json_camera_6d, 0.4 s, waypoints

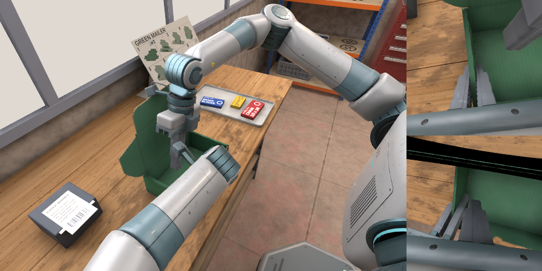R -76 80 656, -13 87 47, 49 -36 79, 0. L -88 181 669, -46 46 76, 51 -57 64, 9. Base. Camera 606, 0 -75 -66
{"right": {"position": [-0.076, 0.080, 0.656], "rotation": [-0.862, -0.331, 0.384, 0.491, -0.356, 0.795], "gripper": 0.000}, "left": {"position": [-0.088, 0.181, 0.669], "rotation": [-0.731, -0.682, -0.028, 0.508, -0.571, 0.644], "gripper": 0.009}, "base": [0.000, 0.000, 0.000]}

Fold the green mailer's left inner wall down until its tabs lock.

{"right": {"position": [-0.102, 0.113, 0.629], "rotation": [-0.862, -0.334, 0.382, 0.479, -0.286, 0.830], "gripper": 0.000}, "left": {"position": [-0.088, 0.182, 0.669], "rotation": [-0.731, -0.681, -0.029, 0.508, -0.573, 0.643], "gripper": 0.007}, "base": [0.000, 0.000, 0.000]}
